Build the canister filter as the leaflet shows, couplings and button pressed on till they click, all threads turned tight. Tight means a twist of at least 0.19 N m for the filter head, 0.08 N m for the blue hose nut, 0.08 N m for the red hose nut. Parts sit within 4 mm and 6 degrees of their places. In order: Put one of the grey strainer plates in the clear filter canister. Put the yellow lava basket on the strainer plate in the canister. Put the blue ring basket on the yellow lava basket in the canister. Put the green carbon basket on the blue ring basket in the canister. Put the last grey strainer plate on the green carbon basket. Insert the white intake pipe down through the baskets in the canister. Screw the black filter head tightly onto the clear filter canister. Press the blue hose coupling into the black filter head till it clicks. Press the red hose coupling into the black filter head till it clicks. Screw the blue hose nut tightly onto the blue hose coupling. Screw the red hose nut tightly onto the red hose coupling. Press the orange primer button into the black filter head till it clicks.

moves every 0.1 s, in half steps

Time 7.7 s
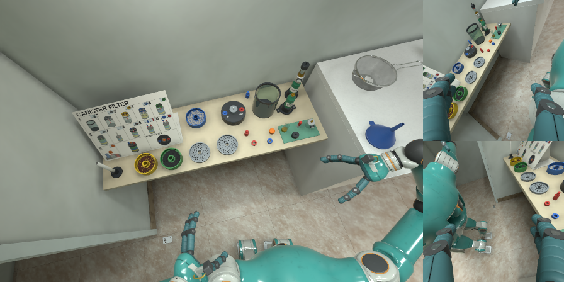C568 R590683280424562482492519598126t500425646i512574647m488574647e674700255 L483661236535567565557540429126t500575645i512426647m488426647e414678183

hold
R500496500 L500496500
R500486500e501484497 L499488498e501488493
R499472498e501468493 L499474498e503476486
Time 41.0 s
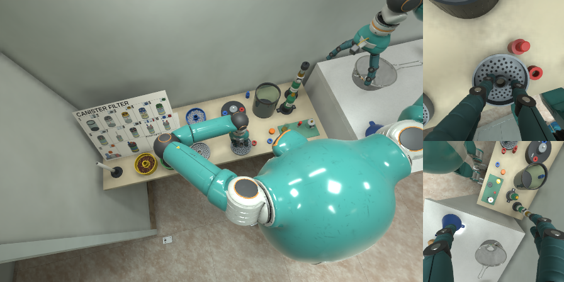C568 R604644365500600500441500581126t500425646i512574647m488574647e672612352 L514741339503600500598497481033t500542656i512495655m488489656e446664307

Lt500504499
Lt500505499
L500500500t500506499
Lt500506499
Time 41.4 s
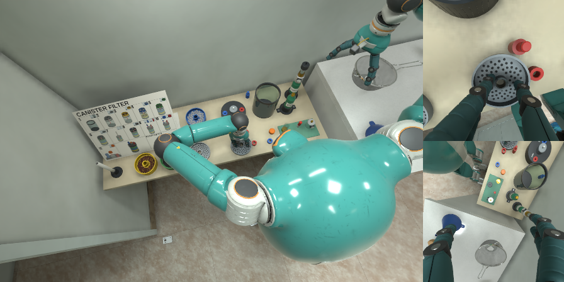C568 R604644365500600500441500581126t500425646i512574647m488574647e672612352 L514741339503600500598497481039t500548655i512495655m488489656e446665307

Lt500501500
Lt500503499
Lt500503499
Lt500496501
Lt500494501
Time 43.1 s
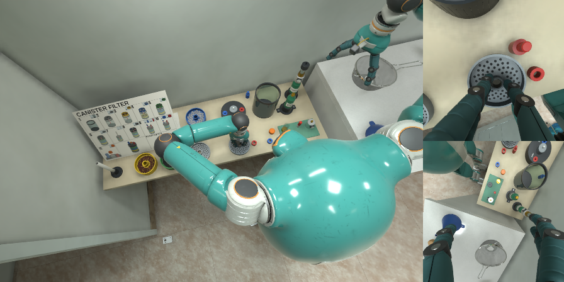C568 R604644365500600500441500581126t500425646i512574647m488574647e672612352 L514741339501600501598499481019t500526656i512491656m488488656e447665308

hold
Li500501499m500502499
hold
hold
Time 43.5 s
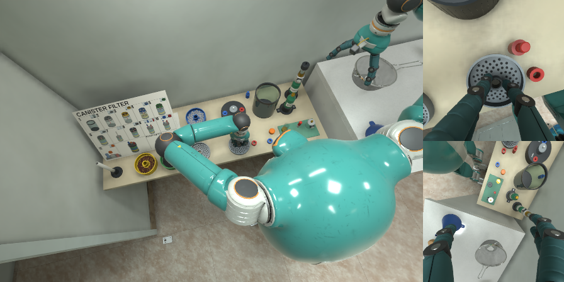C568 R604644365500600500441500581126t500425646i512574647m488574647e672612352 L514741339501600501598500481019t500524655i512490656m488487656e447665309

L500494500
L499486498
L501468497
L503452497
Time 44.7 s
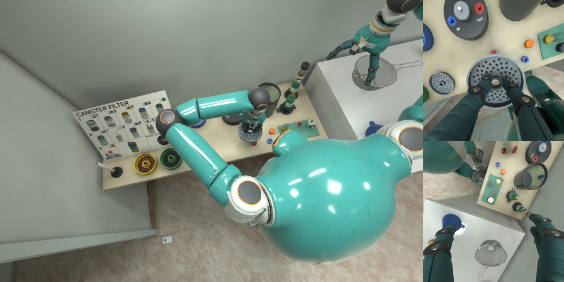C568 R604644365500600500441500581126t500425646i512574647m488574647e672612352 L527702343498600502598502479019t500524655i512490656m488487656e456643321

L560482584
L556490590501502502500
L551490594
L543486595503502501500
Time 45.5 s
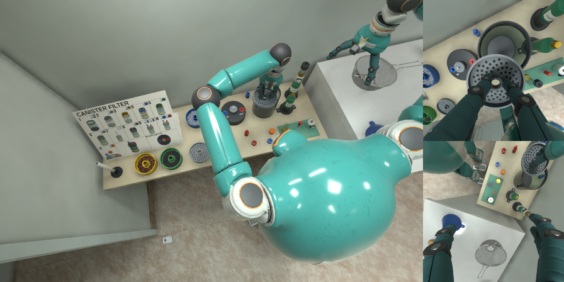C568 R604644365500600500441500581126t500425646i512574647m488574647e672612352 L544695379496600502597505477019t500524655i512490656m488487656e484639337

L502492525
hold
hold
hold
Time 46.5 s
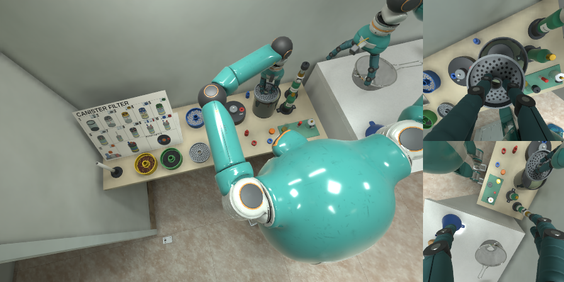C568 R604644365500600500441500581126t500425646i512574647m488574647e672612352 L546695386496600502597505477019t500524655i512490656m488487656e489639338

L526516533
L517520521
L509524511
L504528505
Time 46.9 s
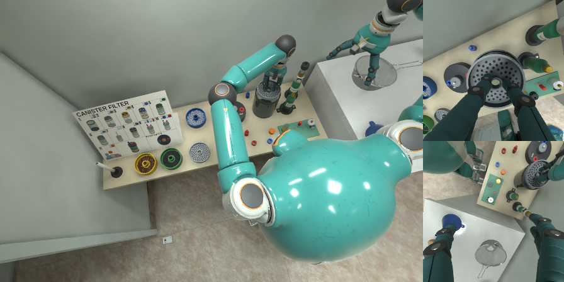C568 R604644365500600500441500581126t500425646i512574647m488574647e672612352 L550699391495600502597505477019t500524655i512490656m488487656e496641340

L501530502
L500534500
L500540500
L500550500
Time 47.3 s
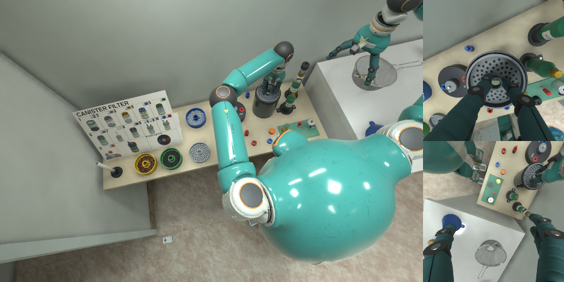C568 R604644365500600500441500581126t500425646i512574647m488574647e672612352 L550707391496600502597505477019t500524655i512490656m488487656e497645340

L500558500
L500564500
L499562503
L500562500
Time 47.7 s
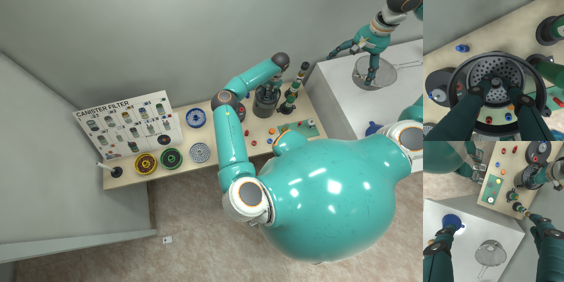C568 R604644365500600500441500581126t500425646i512574647m488574647e672612352 L550720391495600502597505477019t500524655i512490656m488487656e498652340

L500562500
L500552500
L500540500
L500528500
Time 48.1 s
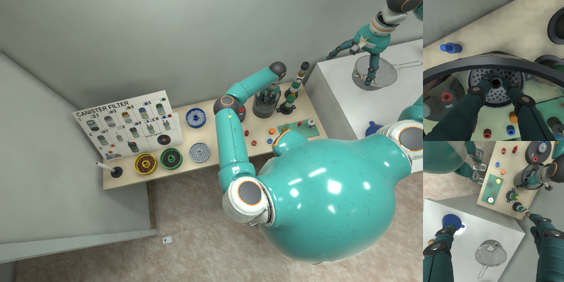C568 R604644365500600500441500581126t500425646i512574647m488574647e672612352 L550732391495600502597505477019t500524655i512490656m488487656e499658339

L500520500
L500510500
L500504500
hold
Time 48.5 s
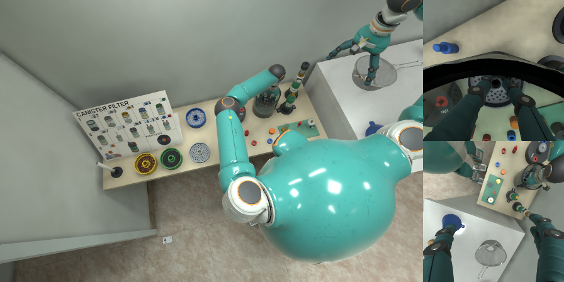C568 R604644365500600500441500581126t500425646i512574647m488574647e672612352 L550734391495600502597505477019t500524655i512490656m488487656e500660339

hold
Li500507499
Lt500493499i500504499
hold
Li500505499
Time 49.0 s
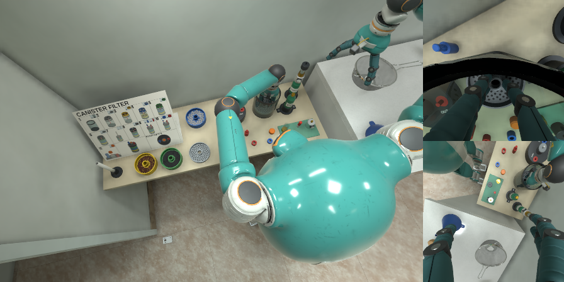C568 R604644365500600500441500581126t500425646i512574647m488574647e672612352 L550734391496600502597505477019t500524655i512489656m488487656e500660339

Lt500494499i500506499
hold
Lt500503500i500499500m500501500
Lt500506500i500499500
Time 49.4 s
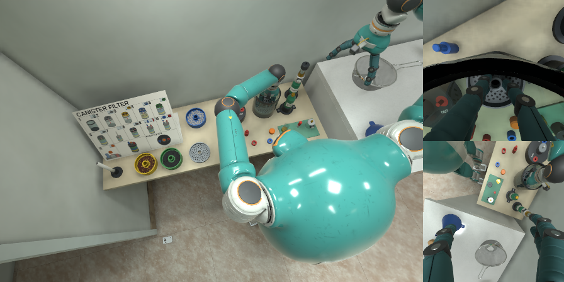C568 R604644365500600500441500581126t500425646i512574647m488574647e672612352 L550734391496600502597505477020t500525655i512489656m488487656e500660339

Lt500506500
Lt500506500i500499500m500499500
Lt500506500m500499500
Lt500506500
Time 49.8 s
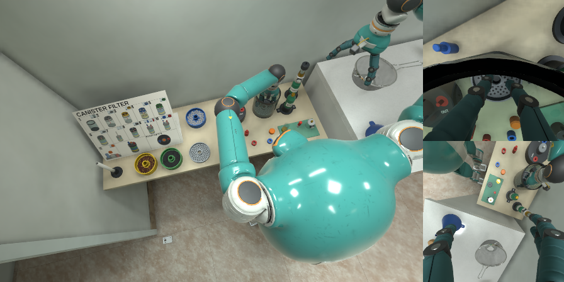C568 R604644365500600500441500581126t500425646i512574647m488574647e672612352 L550734391496600502597505477025t500532655i512492656m488487656e500660339

Lt500506500
Lt500506500
Lt500506500
Lt500506499
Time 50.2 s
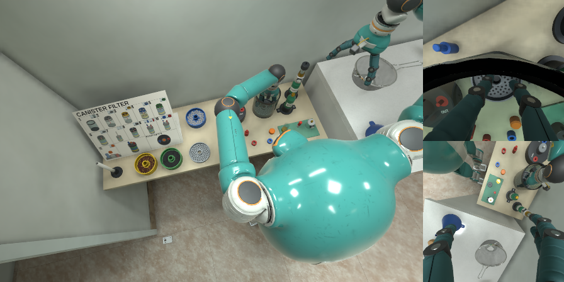C568 R604644365500600500441500581126t500425646i512574647m488574647e672612352 L550734391496600502597505477032t500539655i512493655m488486656e500660339

Lt500506499
Lt500506499
Lt500506499
L500496500t500503500
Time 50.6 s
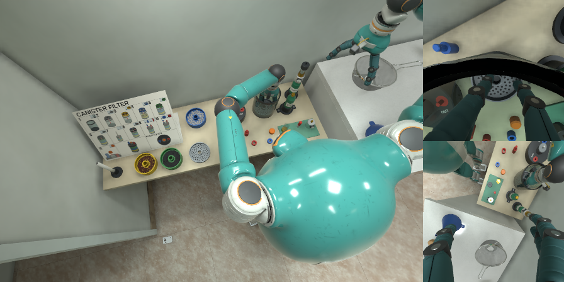C568 R604644365500600500441500581126t500425646i512574647m488574647e672612352 L550734391496600502597505477039t500546654i512493655m488486656e500660339

L500482500t500503499
L500464500t500503499
L498446501t500503499
L497432499t500503499
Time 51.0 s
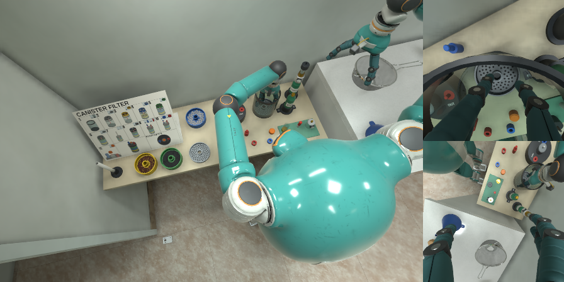C568 R604644365500600500441500581126t500425646i512574647m488574647e672612352 L550727391495600503597505477042t500549654i512493655m488486656e498656339

L496420500t500503499
L494416500t500503499
L494422502t500503499
L494432502t500503499
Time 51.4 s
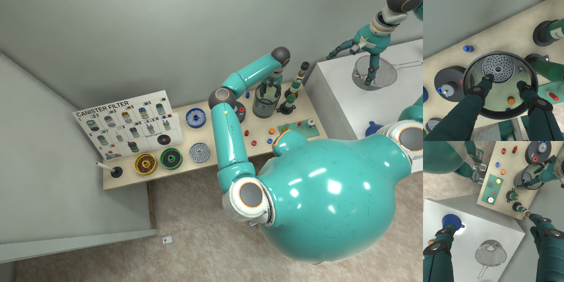C568 R604644365500600500441500581126t500425646i512574647m488574647e672612352 L549710391496600503597505477046t500552652i512493655m488486656e495646340

L496448501t500503499
L496464501t500503499
L497482499t500503499
L500494500t500503499
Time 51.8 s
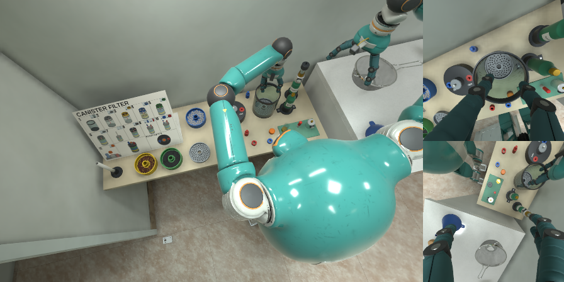C568 R604644365500600500441500581126t500425646i512574647m488574647e672612352 L548702391496600502597505477049t500556651i512493655m488486656e495642340

Lt500503499
Lt500503499
L497500499t500508498
L481500490500498500500t500508498
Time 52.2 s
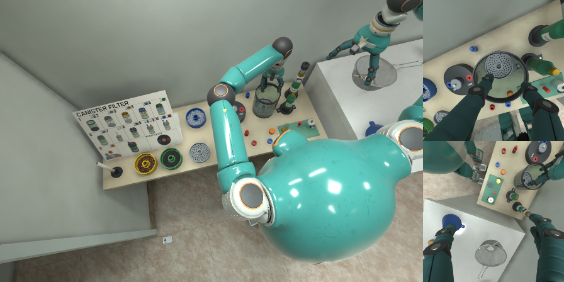C568 R604644365500600500441500581126t500425646i512574647m488574647e672612352 L548701391496600502597505477053t500560650i512493655m488486656e495642340

L459502480500494500500t500508498
L436502470499492498500t500508497
L420500461499490498500t500508497
L411500456500486500500t500508497
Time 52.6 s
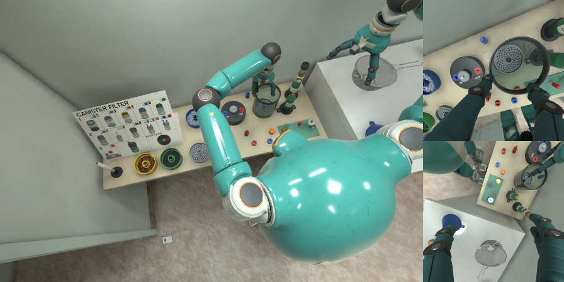C568 R604644365500600500441500581126t500425646i512574647m488574647e672612352 L536701385496600503598504482064t500570647i512493655m488486656e480642336

L408500453500486500500t500508497
L408500453499486498500t500508497
L408500453497486499500t500507496
L409502455498486501500t500507496
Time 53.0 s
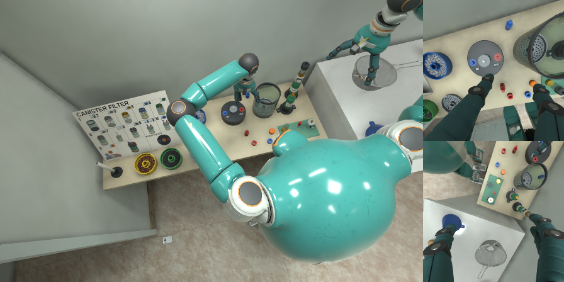C568 R604644365500600500441500581126t500425646i512574647m488574647e672612352 L516702375497600502600503493073t500580643i512493655m488486656e460641325

L409500455498488501500t500507496
L408500453498488501500t500507496
L408502453499486498500t500507496
L408504453499486498500t500507496
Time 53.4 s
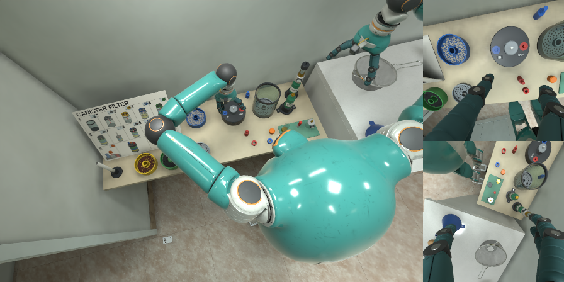C568 R604644365500600500441500581126t500425646i512574647m488574647e672612352 L495702365497600502600503503081t500588639i512493655m488486656e445641310

L408504453500486500500t500506496
L409506455498486501500t500506496
L409510455498486501500t500506496
L409512455499488498500t500504497
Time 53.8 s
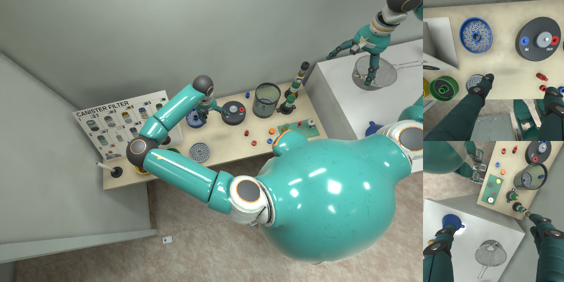C568 R604644365500600500441500581126t500425646i512574647m488574647e672612352 L475703355497600501599503513089t500596634i512493655m488486656e435639292

L409514455499488498500t500504496
L409516455500486500500t500505496
L411518456500486500500t500502498
L411522456500486500500t500500501
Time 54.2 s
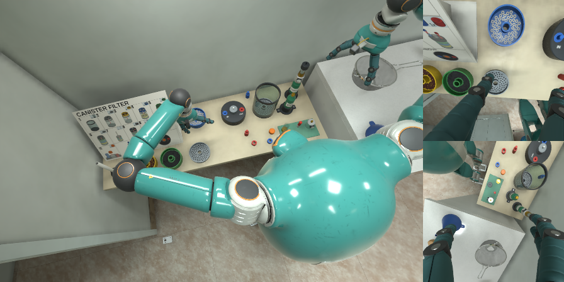C568 R604644365500600500441500581126t500425646i512574647m488574647e672612352 L455707345498600501597502523094t500601629i512493655m488486656e429637275

L409524457500486500500t500501499
L409526457500486500500t500501499
L411526456500486500500t500503498e498486453
L411528456500486500500t500502498e501484459
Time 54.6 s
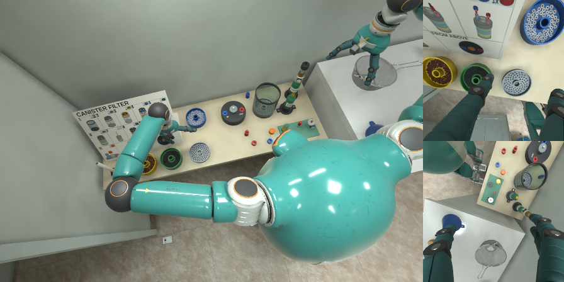C568 R604644365500600500441500581126t500425646i512574647m488574647e672612352 L436712335498600501594502533094t500601629i512493655m488486656e428635262

L411526456500486500500t500501499
L411526456500486500500t500499501
L411528456500488500500
L410528459500488500500t500499501
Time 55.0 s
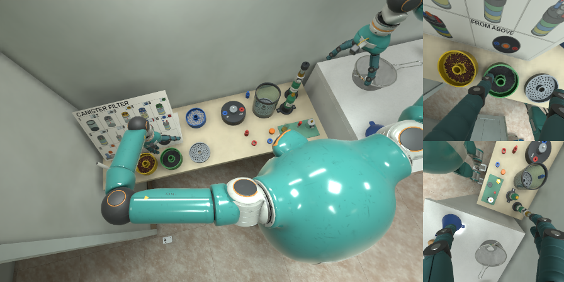C568 R604644365500600500441500581126t500425646i512574647m488574647e672612352 L416718325498600500591502542095t500601629i512493655m488486656e428633255

L412526458500486500500t500501499
L417524460500488500500
L425522463500490500500
L441518472500490500500
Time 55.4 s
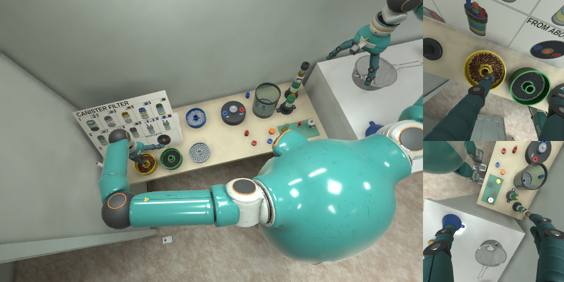C568 R604644365500600500441500581126t500425646i512574647m488574647e672612352 L398723316499600500586501550096t500602628i512493656m488486656e428635253

L460512482
L481506490
L495502498
L500500500498498501500
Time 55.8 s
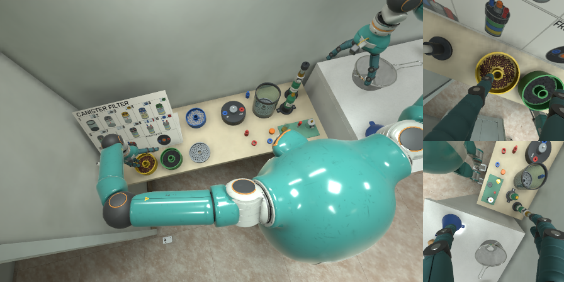C568 R604644365500600500441500581126t500425646i512574647m488574647e672612352 L393725313499600500585501552096t500602628i512492656m488486656e428637254

hold
hold
hold
hold
Lt500468521i500499500m500504499
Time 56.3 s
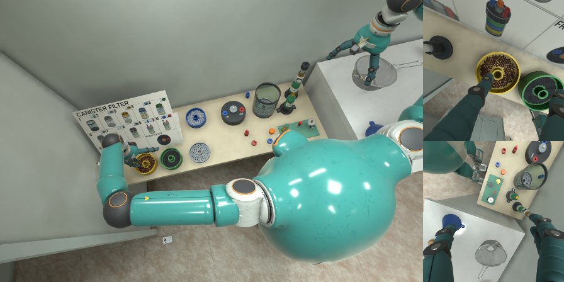C568 R604644365500600500441500581126t500425646i512574647m488574647e672612352 L393725313498600499585502553095t500602628i512492656m488486656e428637254

Lt500432529
Lt500399519i500499500
Lt500388487i500499500m500502500
Lt500420477
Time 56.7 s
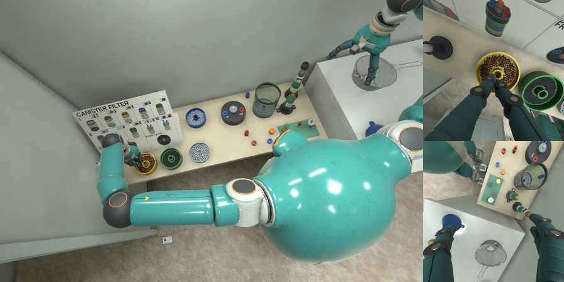C568 R604644365500600500441500581126t500425646i512574647m488574647e672612352 L393725313498600499585502553000t500496651i512493655m488489656e428637254

hold
Lt500472484i500499500
Lt500474484i500502500
Lt500476485i500501500m500505499
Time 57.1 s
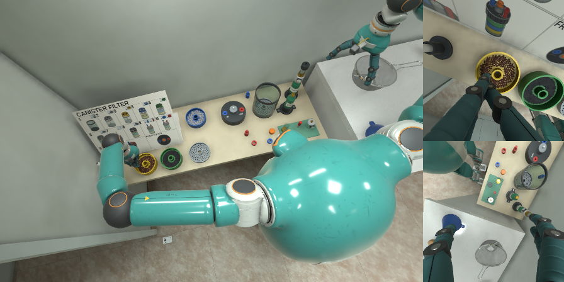C568 R604644365500600500441500581126t500425646i512574647m488574647e672612352 L393725313498600499585502553000t500487648i512486657m488484657e428637254

Lt500505501
Lt500505502
Lt500507502
Lt500508503m500505499
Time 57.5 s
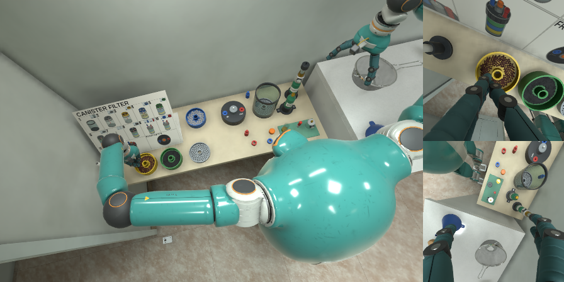C568 R604644365500600500441500581126t500425646i512574647m488574647e672612352 L393725313498600499585502553000t500493650i512489656m488487656e428637254

Lt500508503
Lt500508503
Lt500508502i500499500
Lt500507502
Lt500508502
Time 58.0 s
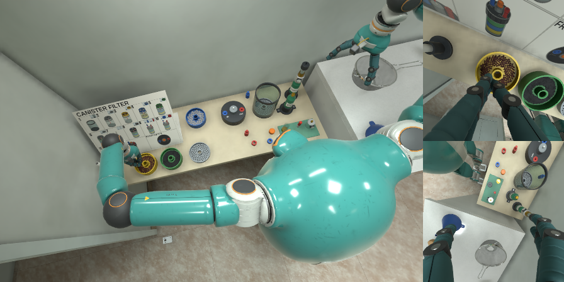C568 R604644365500600500441500581126t500425646i512574647m488574647e672612352 L393725313498600499585502553000t500502653i512491656m488490656e428637254

Lt500508502
Lt500508502
Lt500508502
Lt500508502
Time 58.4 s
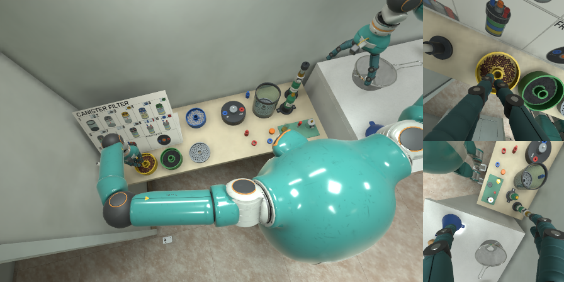C568 R604644365500600500441500581126t500425646i512574647m488574647e672612352 L393725313498600499585502553002t500511655i512493655m488491656e428637254

L498510501t500508501
L494528500501500502500t500507501
L494532500t500508501
L498518501t500508501
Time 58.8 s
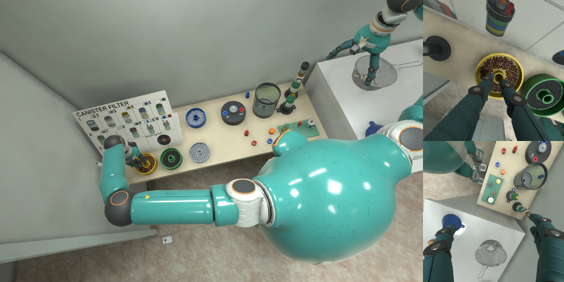C568 R604644365500600500441500581126t500425646i512574647m488574647e672612352 L392730313498600499585502553012t500520656i512493655m488491656e428639255

L498504501t500507500
Lt500505500
Lt500506500
L500502500t500506500
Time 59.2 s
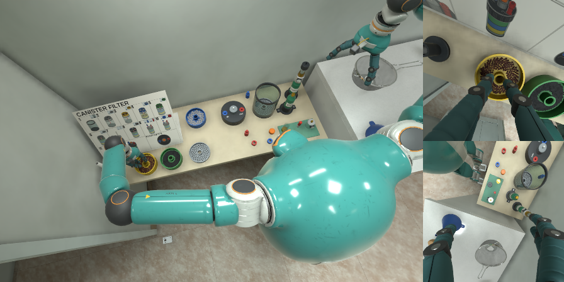C568 R604644365500600500441500581126t500425646i512574647m488574647e672612352 L392730313498600500585502553019t500527657i512493655m488491656e428639255

L500504500t500506500
L500508500t500506500
L500508500t500506500
L500514500t500506500
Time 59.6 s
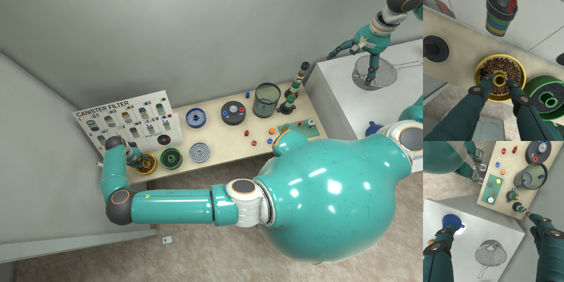C568 R604644365500600500441500581126t500425646i512574647m488574647e672612352 L392732313498600499585502553026t500535657i512493655m488491656e428640256

L500524500t500505500
L500530500t500504500
L500524500t500503500
L500516500t500503500
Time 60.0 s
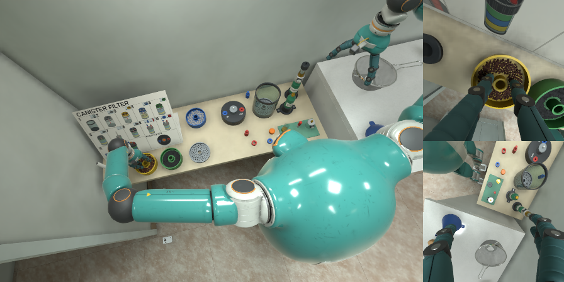C568 R604644365500600500441500581126t500425646i512574647m488574647e672612352 L392737313498600499585502553031t500540656i512493655m488491656e427643257

Lt500504500
hold
Lt500503500
Lt500503500
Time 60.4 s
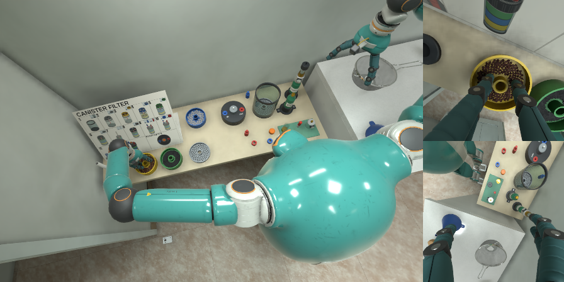C568 R604644365500600500441500581126t500425646i512574647m488574647e672612352 L392738313498600500585502553034t500543656i512493655m488491656e427643257

Lt500501500
Lt500501500
Lt500503500
hold
Lt500499500
Lt500492501
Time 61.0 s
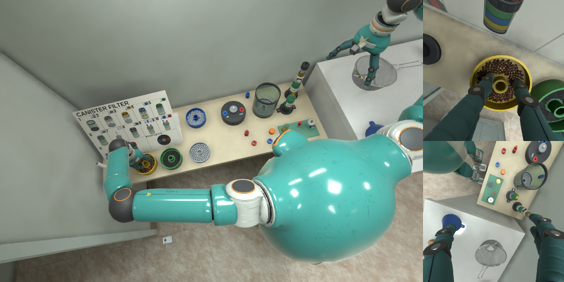C568 R604644365500600500441500581126t500425646i512574647m488574647e672612352 L392738313498600499585502553037t500546656i512493655m488491656e427643257

hold
Lt500492501
Lt500492500
Lt500493500
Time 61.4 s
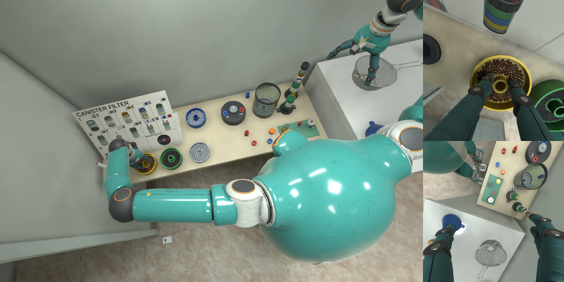C568 R604644365500600500441500581126t500425646i512574647m488574647e672612352 L392738313498600500585502553028t500536657i512493655m488491656e427643257

hold
hold
hold
hold
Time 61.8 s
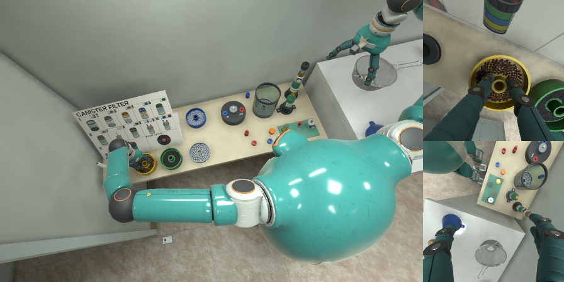C568 R604644365500600500441500581126t500425646i512574647m488574647e672612352 L392738313498600500585502553024t500532657i512493656m488491656e427643257

hold
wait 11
Lt500502499
hold
hold
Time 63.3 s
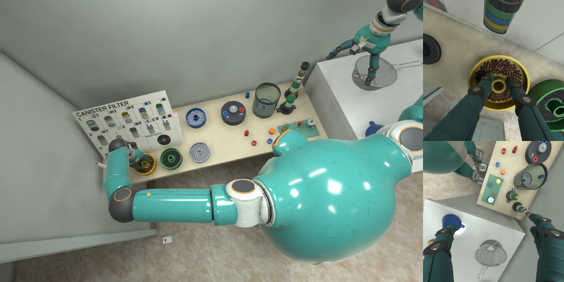C568 R604644365500600500441500581126t500425646i512574647m488574647e672612352 L392738313498600500585502553024t500532656i512492656m488491656e427643257

Lt500502500
hold
Lt500501499
Lt500501499
Lt500501499
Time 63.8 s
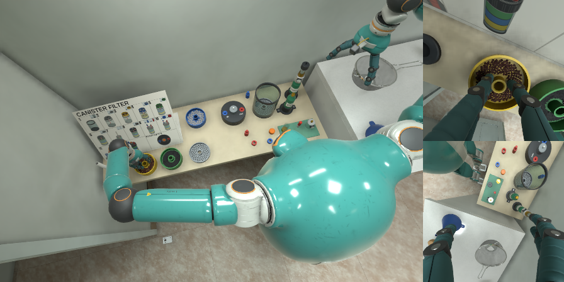C568 R604644365500600500441500581126t500425646i512574647m488574647e672612352 L392738313498600500585502553026t500534655i512492656m488491656e427643257

hold
Lt500501500
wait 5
Lt500506499
hold
Lt500502499
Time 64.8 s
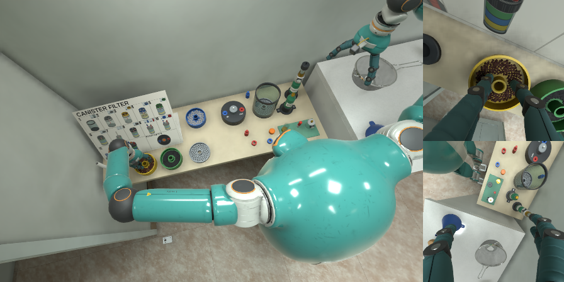C568 R604644365500600500441500581126t500425646i512574647m488574647e672612352 L392738313498600500585502553032t500540654i512492656m488491656e427643257

Lt500487500
Lt500485499
Lt500484498
Lt500484497
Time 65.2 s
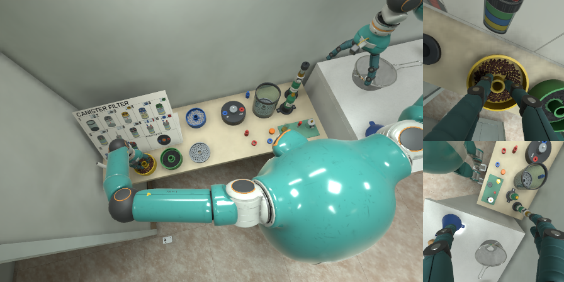C568 R604644365500600500441500581126t500425646i512574647m488574647e672612352 L392738313498600499585502553020t500527653i512491656m488489656e427643257

Lt500484496
Lt500484496
Lt500484495i501500500m499504499
Lt500484495i501502500m499506499
